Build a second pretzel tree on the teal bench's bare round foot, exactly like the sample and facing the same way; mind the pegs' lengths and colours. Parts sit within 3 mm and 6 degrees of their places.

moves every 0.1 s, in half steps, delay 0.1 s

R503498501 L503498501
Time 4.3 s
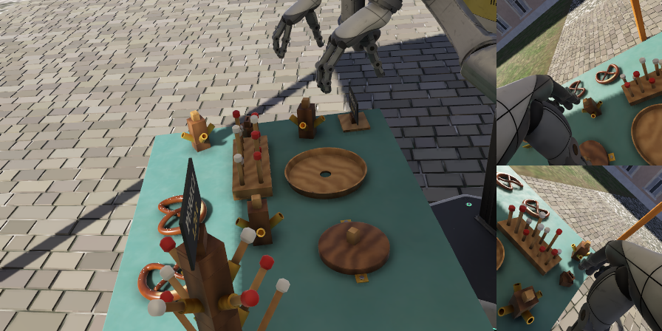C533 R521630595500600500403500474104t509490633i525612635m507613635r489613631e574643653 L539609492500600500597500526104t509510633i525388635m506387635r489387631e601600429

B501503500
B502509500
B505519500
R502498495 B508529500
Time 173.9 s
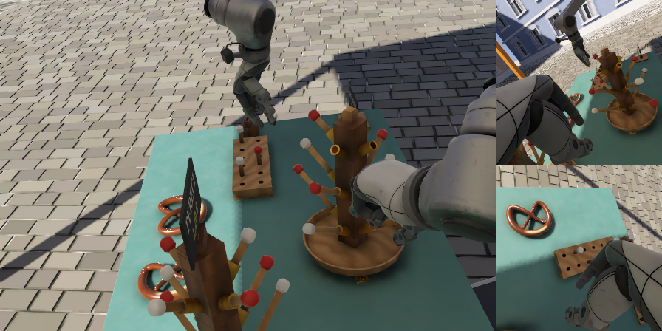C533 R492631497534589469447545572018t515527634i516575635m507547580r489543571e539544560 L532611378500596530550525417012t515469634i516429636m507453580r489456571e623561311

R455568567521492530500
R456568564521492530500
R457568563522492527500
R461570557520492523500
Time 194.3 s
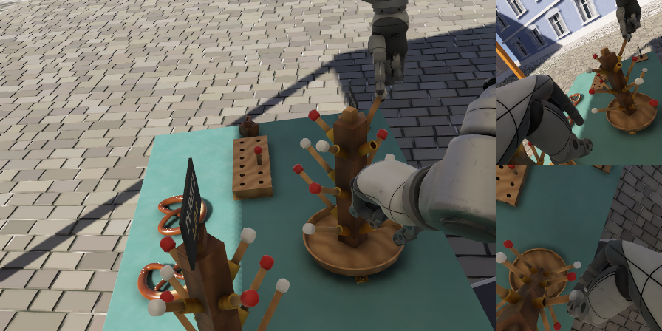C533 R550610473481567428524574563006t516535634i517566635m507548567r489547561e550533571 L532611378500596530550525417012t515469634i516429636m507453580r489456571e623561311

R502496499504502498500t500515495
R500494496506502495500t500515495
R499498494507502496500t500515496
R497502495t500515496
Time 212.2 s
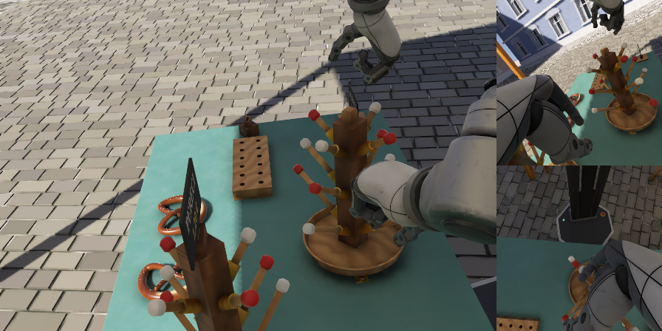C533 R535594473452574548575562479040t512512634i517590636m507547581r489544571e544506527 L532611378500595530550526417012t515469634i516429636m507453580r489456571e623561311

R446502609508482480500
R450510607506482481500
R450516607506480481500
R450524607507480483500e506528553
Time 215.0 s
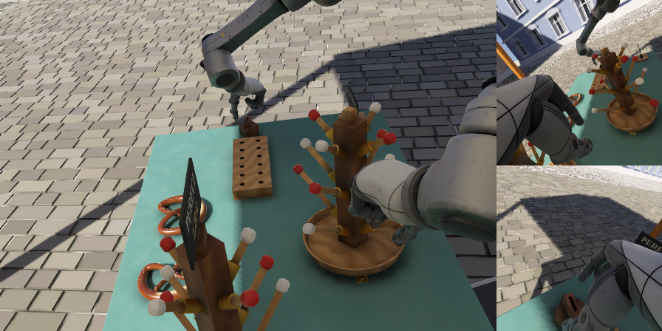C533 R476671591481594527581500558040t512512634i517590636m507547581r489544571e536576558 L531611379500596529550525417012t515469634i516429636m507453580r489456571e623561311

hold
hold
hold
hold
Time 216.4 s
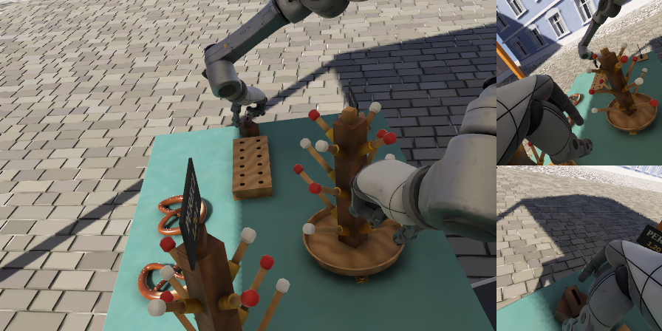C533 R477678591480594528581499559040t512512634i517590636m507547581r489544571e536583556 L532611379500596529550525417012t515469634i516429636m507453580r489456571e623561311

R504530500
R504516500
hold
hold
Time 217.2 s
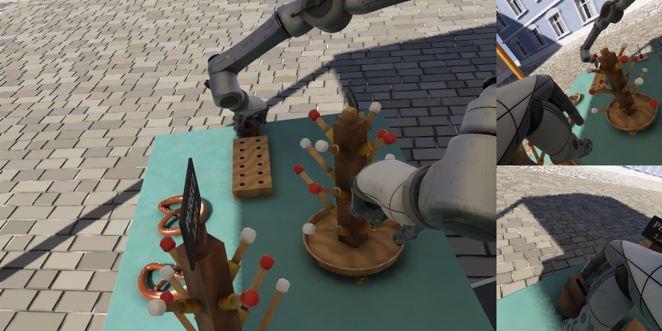C533 R477685591480594528581500559039t512512634i517588636m507547581r489544571e537591553 L532611379500596529550525417012t515469634i516429636m507453580r489456571e623561311

Rt500502500i499495500
Ri499495500
Rt500502500i500494500
Rt500503500i500494500
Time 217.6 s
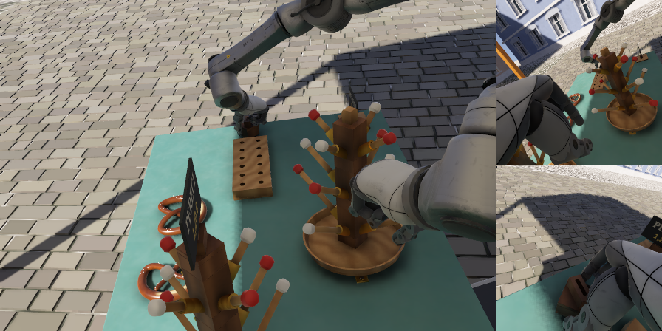C533 R477685591480594528581500559033t513515634i516582636m507547581r489544571e537590553 L532611379500596529550525417012t515469634i516429636m507453580r489456571e623561311

Rt500503500i500494500
Rt501504500i500493499
Rt501504500i500493499
Rt500503500i500496499
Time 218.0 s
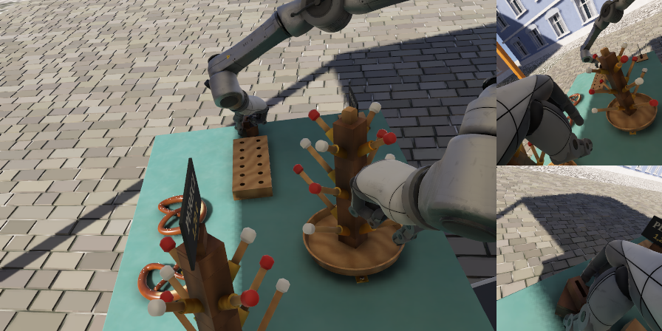C533 R477685591480594528581500559027t513518634i516576636m507546581r489544571e537590553 L532611379500596529550525417012t515469634i516429636m507453580r489456571e623561311

Rt501511499i502489498m500500498r500500498
Rt501518497i502482496m500500496r500500497
R504494498t502521496i503480494r500500497
R504476498t502522495i503479494m500500496r500500497
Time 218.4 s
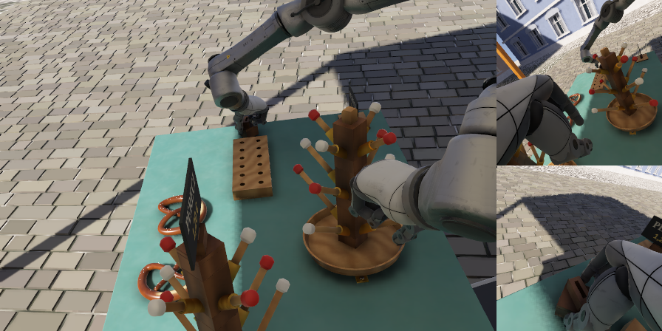C533 R477685591480594528581500559025t513519634i517574636m507547578r489544569e537590553 L532611379500596529550525417012t515469634i516429636m507453580r489456571e623561311

R506452495t502522496i503479494m500500497r500500497
R514428478t502522496m500500497r500500497
R521416456500498500500t501522496m500500497r500501497
R528414435t502522495m500500497r500501497
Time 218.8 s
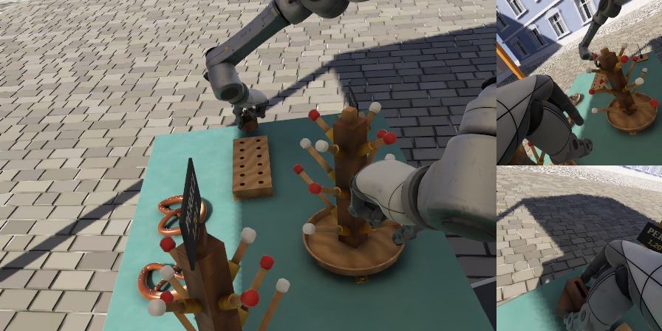C533 R478677589480594528581500559025t513519634i517574635m507547574r489544566e536580557 L532611379500596529550525417012t515469634i516429636m507453580r489456571e623561311

R534420423499498498500t502522495m500500497r500501497
R536428415499498498500t502522495m500500497r500501497e499428498
R537434413499498498500t502521496m500501497e497436488
R538440410499498498500t502521496r500501499
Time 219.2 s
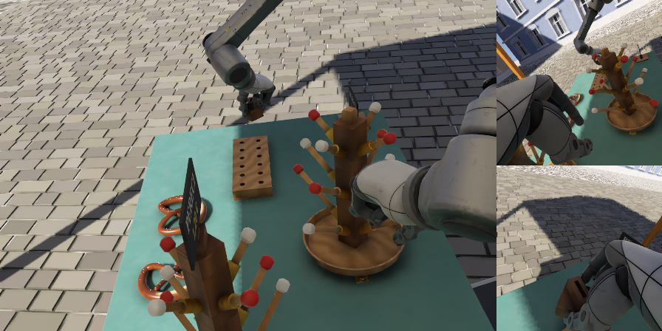C533 R484661574478594527579501561024t514520634i516574636m507547570r489545562e537560561 L532611379500596530550525417012t515469634i516429636m507453580r489456571e623561311

R539442407499498498500t502521496m500502499r500501499
R541442406499498498500t502521496
R539444407t502521496
R539444407501498497500t502522496
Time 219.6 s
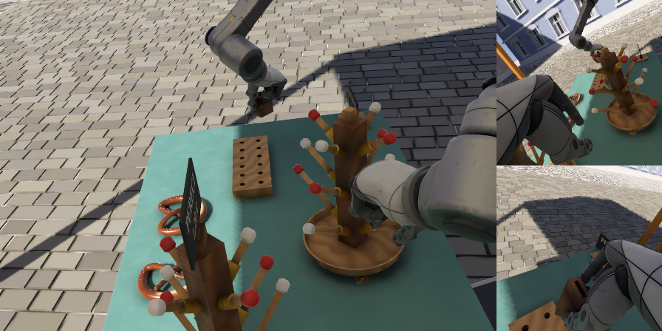C533 R491649555477594527578501563025t514520634i516574636m507549568r489546560e537549559 L532611379500596530550525417012t515469634i516429636m507453580r489456571e623561311

R538446406t502522496
R540444405499496498500t502522496e489468459
R540444405t502522495e490468456
R541444406499498498500t502522495e489474454
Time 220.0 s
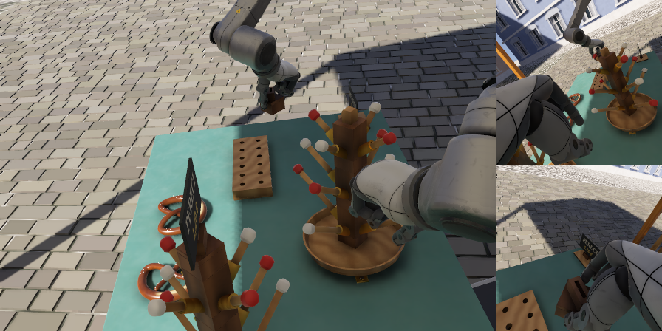C533 R499638536477594526577501564026t513520634i516574636m507549568r489546560e536541554 L532611379500596530550525417012t515469634i516429636m507453580r489456571e623561311

R541444406499498498500t502522495e489476450
R539444407499496498500t502521496
R539446407t502521496
R539446407501498497500t502521496
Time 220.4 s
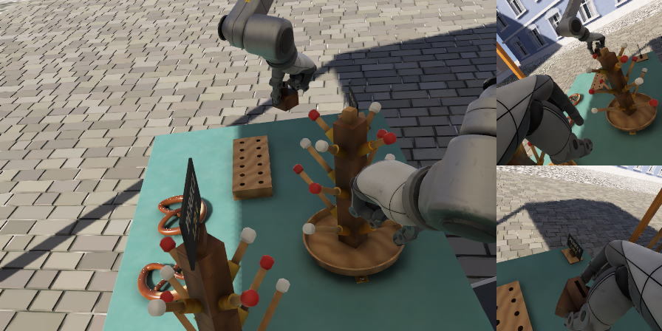C533 R507626517476594526575501566026t514520634i516574636m507549568r489546560e535535545 L532611378500596530550525417012t515469634i516429636m507453580r489456571e623561311

R541444406499498498500t502521496
R541444406499496498500t502521496
R539444407t502521496e495474427
R539446407499496498500t502522496e500470422
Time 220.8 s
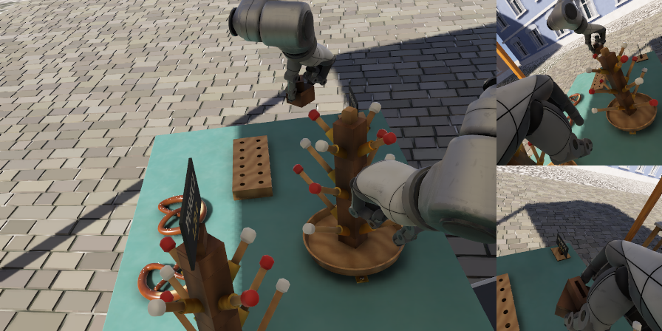C533 R514616500477594525574500567026t514520634i516574636m507549568r489546560e533530534 L532611378500596530550525417012t515469634i516429636m507453580r489456571e623561311

R540446409t502522495e508458416
R540448409500498500500t502522495e512462416
R538448410500498500500t502522495e511472419
R539452412500496500500t502521496e513480422
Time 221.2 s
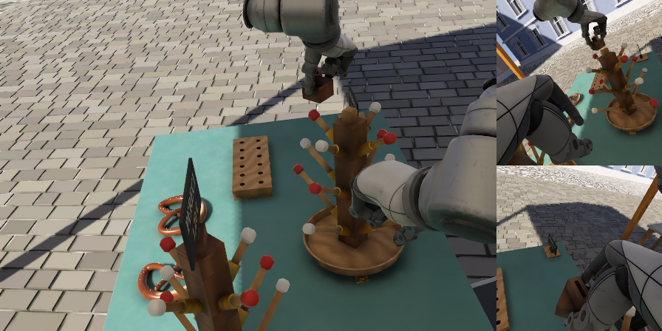C533 R522604478476594525572500569025t514520634i516574636m507549568r489546560e535521518 L532611378500596530550525417012t515469634i516429636m507453580r489456571e623561311

R538458414498496501500t502521496e523468415
R536472418t502521496e523476415
R533486426497498499500t502521496e515496426
R523508455499498498500t502521496e504512454
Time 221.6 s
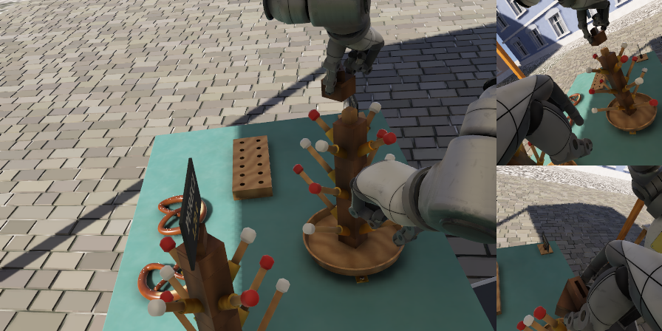C533 R530595459475594525571500571026t514520634i516574636m507549568r489546560e539515501 L532611378500596530550525417012t515469634i516429636m507453580r489456571e623561311

R508520485t502521495
R501518502t502522495
Rt502522495
Rt502521496
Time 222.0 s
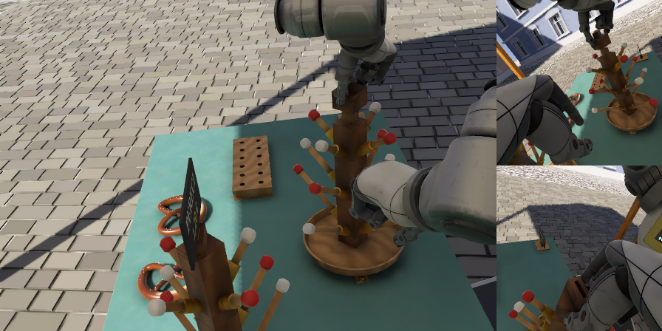C533 R532598452476594525570499571026t514520634i516574636m507549568r489546560e539517494 L532612378500596530550525417012t515469634i516429636m507453580r489456571e623561311

Rt502521496
Rt502521496
Rt502522496
R500498504t502522496
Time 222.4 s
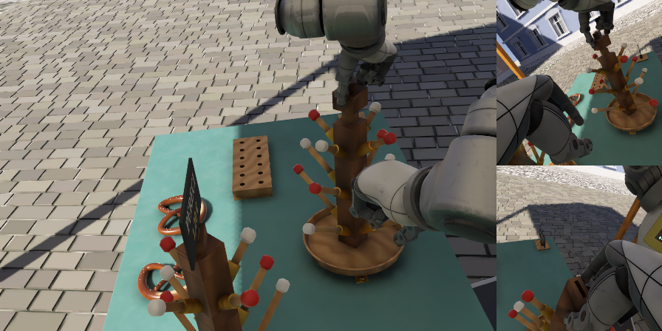C533 R532598452476594524570499571026t514520634i516574636m507549568r489546560e539517494 L532611378500596530550526417012t515469634i516429636m507453580r489456571e623561311

R499500507t502522495
Rt502522495
Rt502522495
Rt502521496
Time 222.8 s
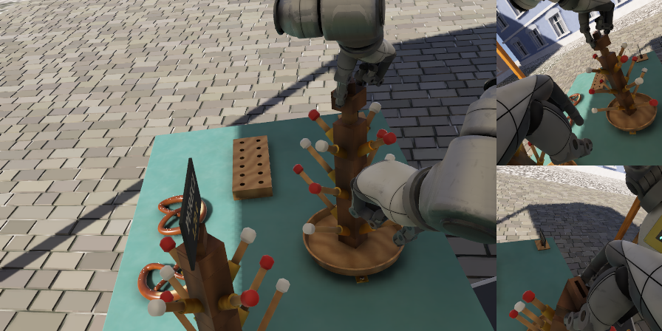C533 R532598453476594524570499571025t514520634i516574636m507549568r489546560e539517495 L532611378500596530550526417012t515469634i516429636m507453580r489456571e623561311

Rt502521496
R504498503t502521496
R505500506499502503500t502521495
R504502507t502522495
R503506505t502522495
R502508504t502521496
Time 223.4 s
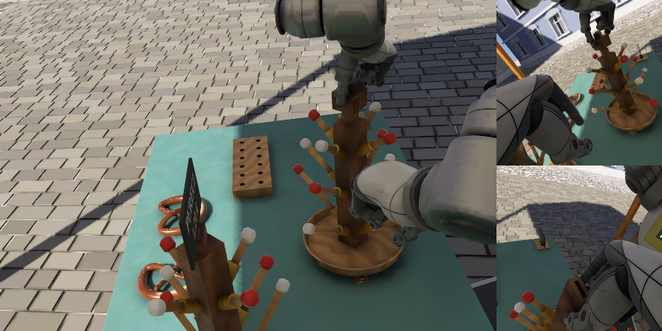C533 R532599453475594524571501571026t514520634i516574636m507549568r489546560e539517495 L532611378500596530550526417012t515469634i516429636m507453580r489456571e623561311

R502510504t502521496
R502510504t502521496
R504510503t502522495
R504510503t502522495
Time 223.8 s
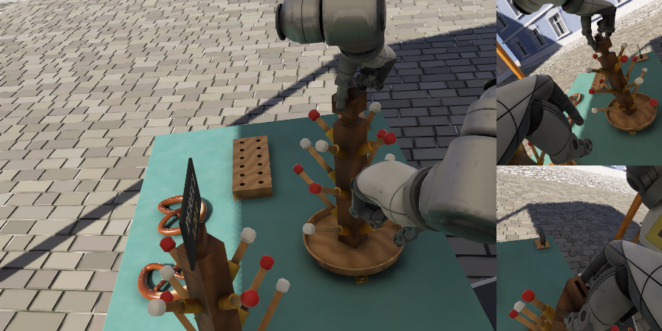C533 R532601454475594524571500571026t514520634i516574636m507549568r489546560e539518495 L532611378500596530550526417012t515469634i516429636m507453580r489456571e623561311

R502510504t502521496
R501506502t502521496
R501502502t502521496
Rt502522495
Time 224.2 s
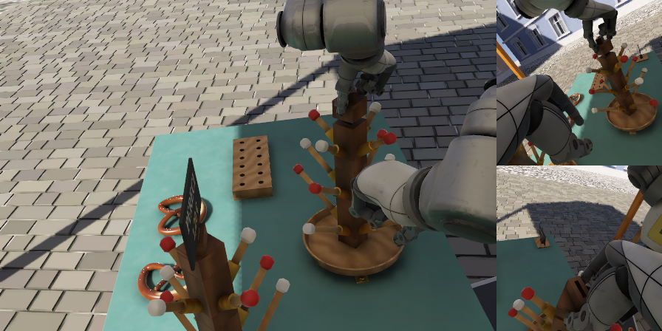C533 R532603454475594524571500571026t514520634i516574636m507549568r489546560e538519495 L532611378500596530550526417012t515469634i516429636m507453580r489456571e623561311

Rt502522495
Rt501522495
R502502504t501521496
R504512505497502499500t501521496
R504516505t501521496
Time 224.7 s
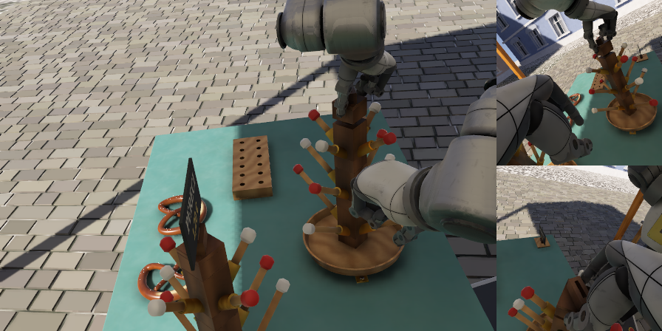C533 R532604454475594524571501571026t514520634i516574636m507549568r489546560e538520495 L532611378500596530550526417012t515469634i516429636m507453580r489456571e623561311

R502514504t502522495
R501508502t500511499i501489498
Rt500501500i500500501
Rt500499500i500501500
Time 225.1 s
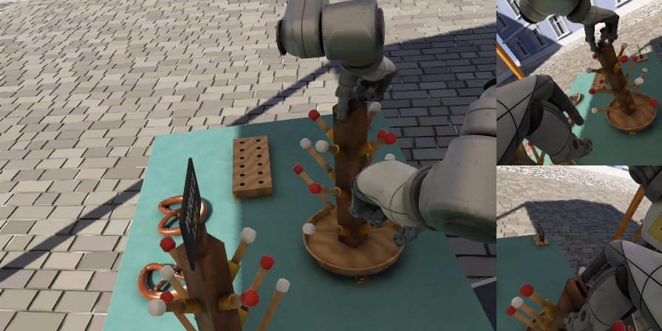C533 R533606454476594524571501570026t513519634i516574636m507549568r489546560e537521495 L532611378500596530550526417012t515469634i516429636m507453580r489456571e623561311

R502502504
Rt500499500i500500499
Rt500499500i500501500
Rt499496500i500505500m500500501r500500501
Rt499493500i500511500m500499505r500498505
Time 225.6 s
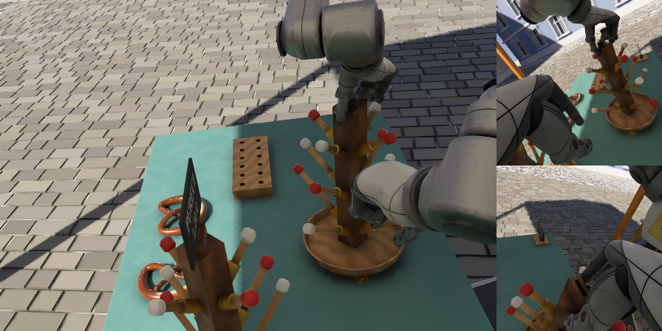C533 R533607454476594523571501570029t513517634i516576636m507549568r489546560e537521495 L532612378500596530550526417012t515469634i516429636m507453580r489456571e623561311

Ri500510500m500498508r500497507
Rt500498500m500498508r500497507
Rt500501500m500500506r500499506
Rt500503500m500500504
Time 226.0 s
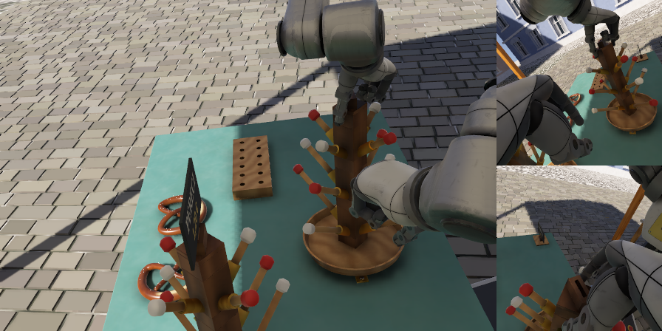C533 R533607454476594523571501570040t512511634i516587636m507547576r489543567e537521495 L532611378500596530550526417012t515469634i516429636m507453580r489456571e623561311

R502490504
R502472504r500500501
R502454504
R502440504
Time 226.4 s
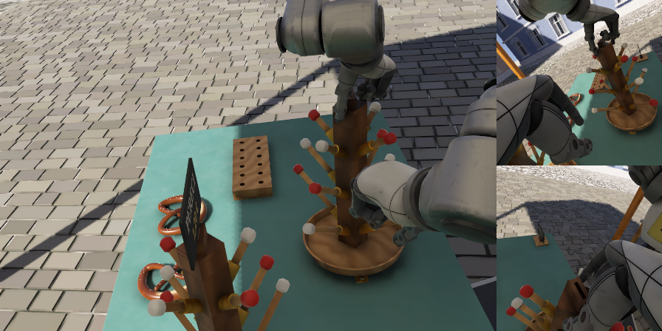C533 R533604454476594523571501570037t513514634i516588636m507547580r489543571e538520495 L532612378500596530550526417012t515469634i516429636m507453580r489456571e623561311

R506438522498502501500t500501500i500497500
R510448553491506500500t501504500i500493500
R514472582486512498500t501507500i500490500e505472600
R515504604483514497500t501509500i500489500e501488620
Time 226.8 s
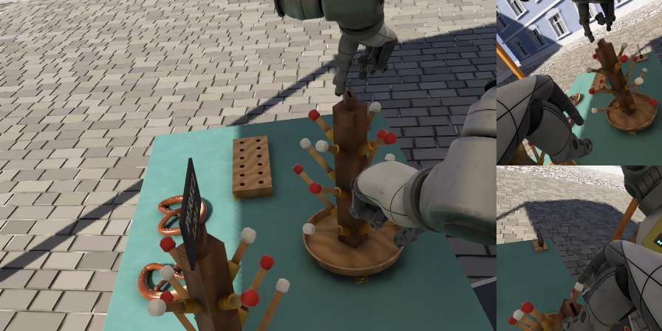C533 R534593458476595521572503569034t513515634i516584636m507547580r489543571e540513503 L532612378500595530550526417012t515469634i516429636m507453580r489456571e623561311

R516528610482516495500t501509500i500494500e499506625
R517540607484516495500t501509500i500493500
R518546605484516495500t500499500i500496499
R517548603484514495500t500505499i501488498m500500499r500501499
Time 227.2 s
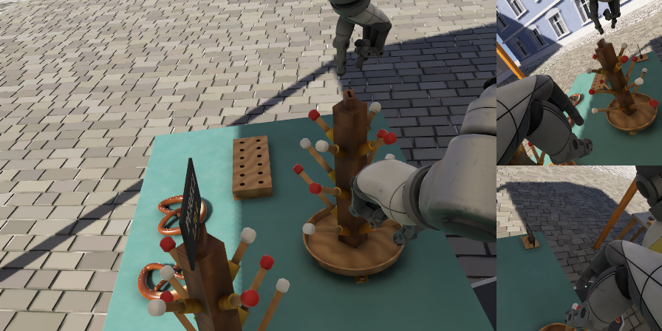C533 R537597479479597511579510560019t514526634i516574636m507547580r489543571e541512530 L532611379500596530550526417012t515469634i516429636m507453580r489456571e623561311

R517548603484514495500t500502500i500499500m500500501r500500501
R518550605484516495500t501504500r500500501
R517548603483516493500t500502500i500501500m500500501e544536617
R517548603483514493500t500502500i499501500e552536610
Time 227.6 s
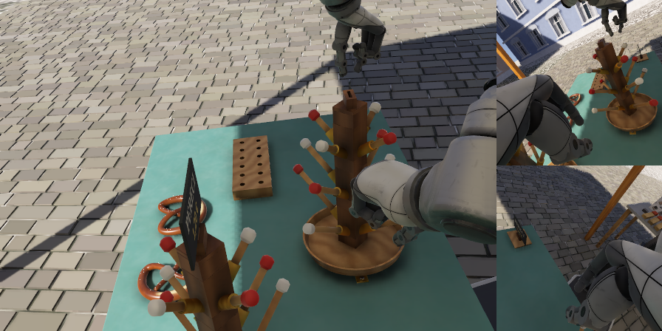C533 R540606497483598503585513552013t515528634i517568635m507547580r489543571e546519556 L532611378500595530550526417012t515469634i516429636m507453580r489456571e623561311

R519548602484514495500e560538604
R518548600486514494500
R518548600485514492500i500501500
R516548601485516492500
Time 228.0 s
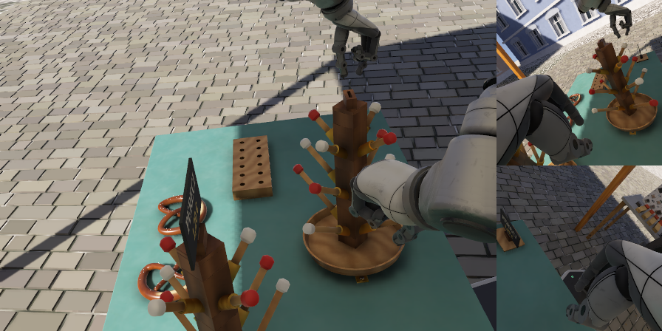C533 R544618520487599491591515539012t515531634i516570635m507547580r489543572e559527579 L532611379500596530550526417012t515469634i516429636m507453580r489456571e623561311

R517550603486516494500
R516550601488514493500
R518548600487514491500
R517548599487514491500
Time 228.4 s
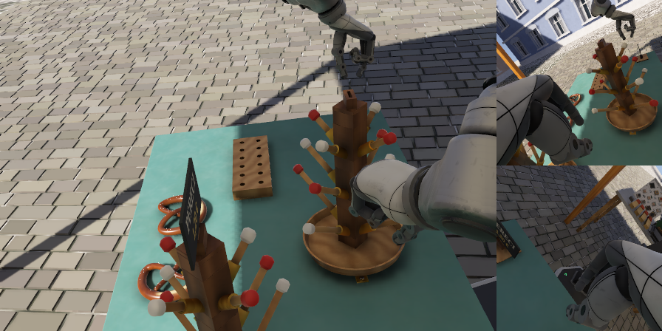C533 R547628541491598481595514527012t515531634i516570635m507547580r489543572e576535595 L532611379500596530550526417012t515469634i516429636m507453580r489456571e623561311

R518548600488514493500
R518548600488514493500
R517550599487514491500
R515550595487514491500
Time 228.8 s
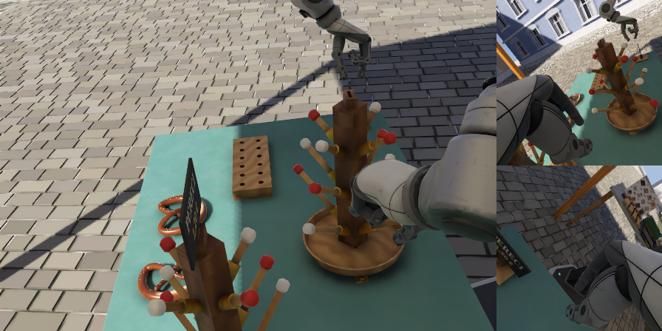C533 R551639561495596471598510516012t515531634i516570635m507547580r489543572e588539602 L532611379500596530550525417012t515469634i516429636m507453580r489456571e623561311

R516552592488512490500e501520506
R514556589489512492500e491526504
R515558580490510494500e480532501
R512560565493510495500
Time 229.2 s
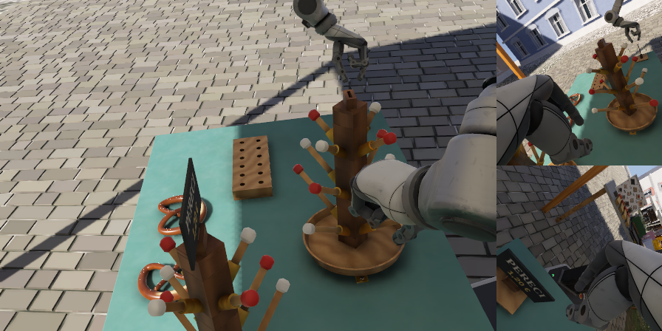C533 R554650580500592462600503506012t515531634i516570635m507547580r489543572e589544604 L532611379500596529550525417012t515469634i516429636m507453580r489456571e623561311

R509556545496506495500
R506542522
R504524505
R504508498
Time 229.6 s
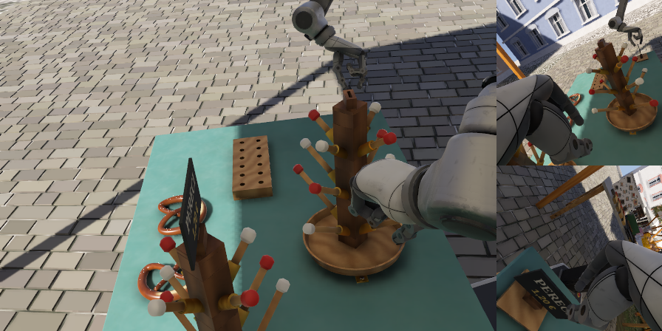C533 R556661591501590457600499502012t515531634i516570635m507547580r489543572e584550603 L531611379500596529550525417012t515469634i516429636m507453580r489456571e623561311

hold
hold
hold
hold
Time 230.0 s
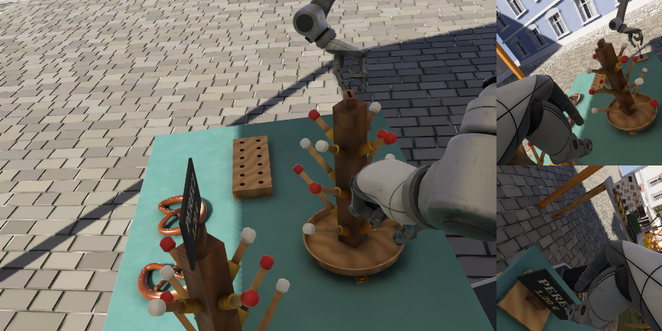C533 R556663591501591458600500502012t515531634i516570635m507547580r489543572e583551603 L532611379500596529550525417012t515469634i516429636m507453580r489456571e623561311

hold
R502498495
hold
hold
hold
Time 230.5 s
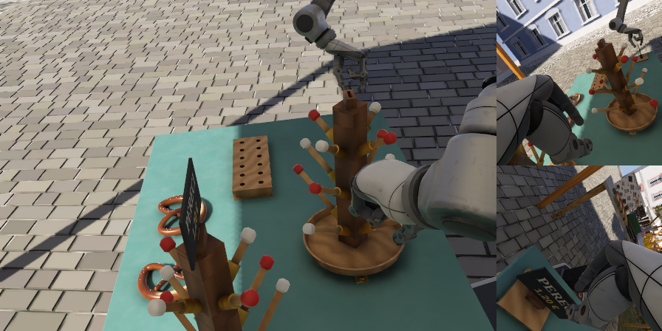C533 R556663590501591458600500502012t515531634i516570635m507547580r489543572e583551603 L532611379500596529550525417012t515469634i516429636m507453580r489456571e623561311

R504512498500502500500
R504528500
R504536500
R503530501
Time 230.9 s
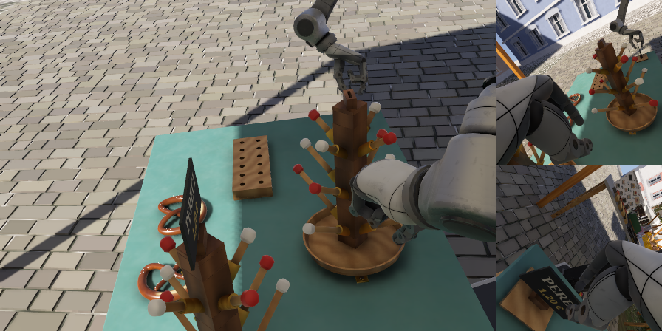C533 R556667590501591458600500501012t515531634i516570635m507547580r489543572e582552603 L532611379500596529550525417012t515469634i516429636m507453580r489456571e623561311

R504518500
hold
hold
Rt500501500i500499500
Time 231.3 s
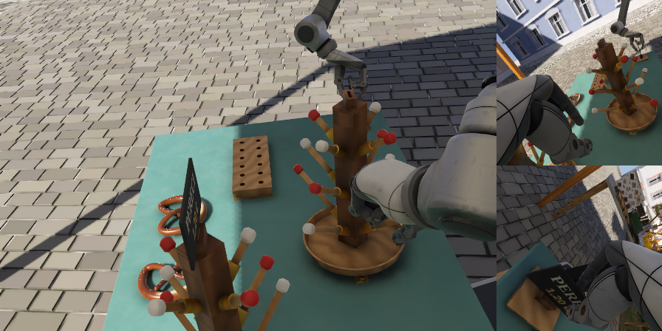C533 R557670590501591458600500501012t515531634i516570635m507547580r489543572e580555602 L532611379500596529550525417012t515469634i516429636m507453580r489456571e623561311

Rt501505500i501495500
hold
Rt501504500i500495500
Rt501504500i500495500
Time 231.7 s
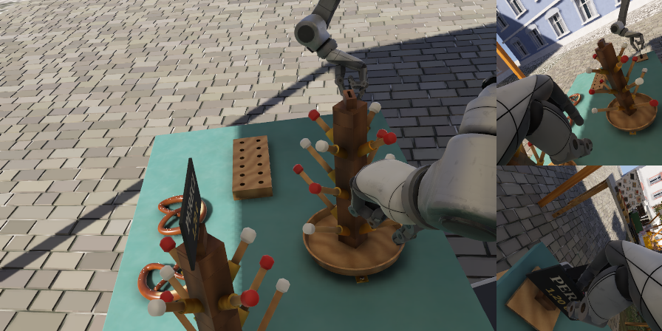C533 R557670590501591458600500501005t516535634i517566635m507547580r489543572e580555602 L532611379500596529550525417012t515469634i516429636m507453580r489456571e623561311

Ri500495500
Rt501503500i501495500
Rt501504500i501495500
Ri501495500
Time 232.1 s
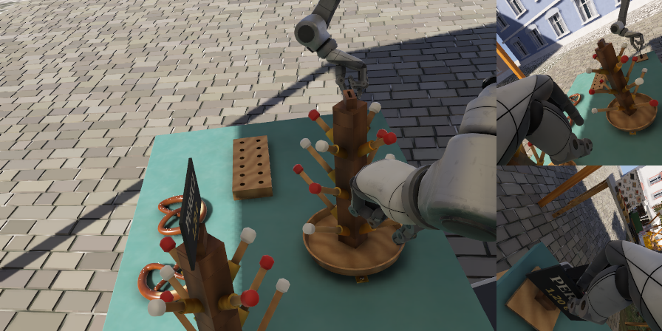C533 R557670590501591458600500501000t517538634i517561636m507547580r489543572e580555602 L532611379500596529550525417012t515469634i516429636m507453580r489456571e623561311

Rt500504501i500496500
Rt500501500i500497499
Rt500506498i501493497m500500498r500500498
Rt501511495i502489495m500500496r500500497
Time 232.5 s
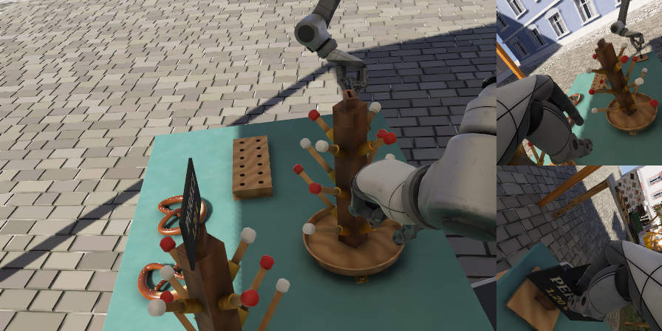C533 R557670590501591458600500501000t517540635i518557636m507547580r489543572e580555602 L532611379500596529550525417012t515469634i516429636m507453580r489456571e623561311

Rt501513495i502488495r500500497
R502494499t501513495m500500496r500500497
R502480499t501512496i502488496m500500497r500500497
R502462499t501512496m500500497r500500497
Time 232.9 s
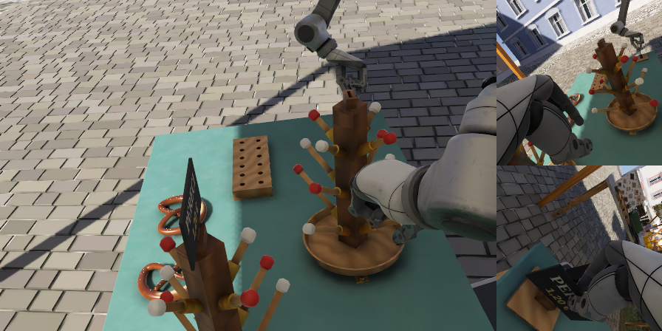C533 R557670590501591458600500501000t517541634i518557635m507547576r489543568e580555602 L532611379500596529550525417012t515469634i516429636m507453580r489456571e623561311

R501442497t501512496m500500497r500500497
R500428491t501512496m500500497r500501497
R497418470t501512496m500500497r500501497
R494412447t501512496m500500497r500501497
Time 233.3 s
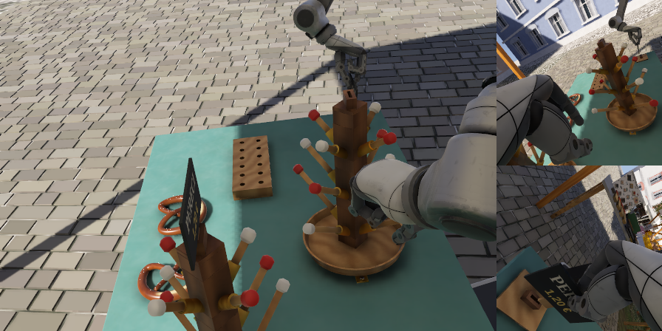C533 R556658589500591458600500501000t517541634i518556636m507547571r489544564e586549604 L532611379500596529550525417012t515469634i516429636m507453580r489456571e623561311

R489414427t501512496m500501497r500501498
R488420417t501512496
R486428409t501512496m500501499r500502499
R486434404t501512496m500501499
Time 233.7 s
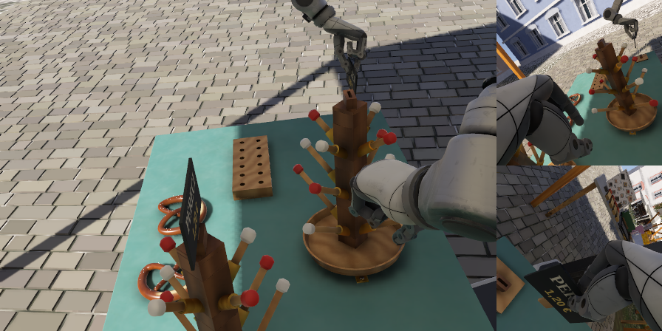C533 R554641574500591459600500501000t517541634i518556636m507548568r489545561e592542605 L532611379500596529550525417012t515469634i516429636m507453580r489456571e623562311

R486438402t500512496
R485440401t500512496
R484442399t500512496
R485442401497500499500t500512496
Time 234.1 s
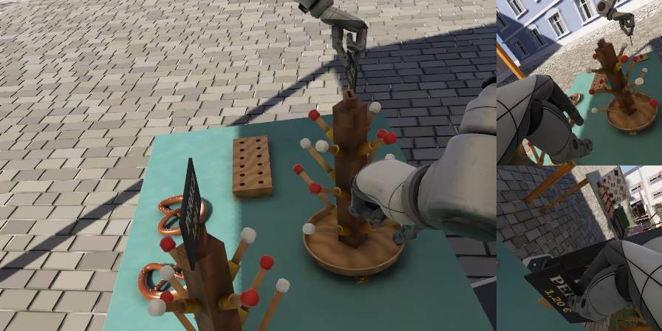C533 R550628554500591459600500501000t517541634i518556636m507549568r489547560e591541604 L532611379500596529550525417012t515469634i516429636m507453580r489456571e623561311

R487442400t500512496
R487442400t500512496
R484442399t500512496
R484440399t500512496e442490468
